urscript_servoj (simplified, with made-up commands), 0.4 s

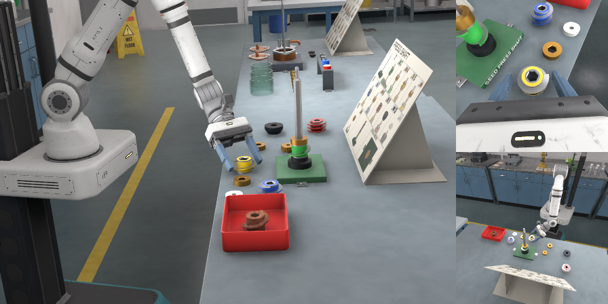R joints -16 31 131 -104 43 -23, 558 -12 803, 54 -53 -65, -70 -72 0, 74. Torso joints 396. Camera 1006 -1502 1383, -29 90 -33, 96 29 -7
servoj([-0.2780, 0.5483, 2.2791, -1.8070, 0.7507, -0.4093])
rq_move(84)
set_torso([0.396])

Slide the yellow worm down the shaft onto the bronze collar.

servoj([-0.2761, 0.5496, 2.2786, -1.8115, 0.7503, -0.4058])
rq_move(176)
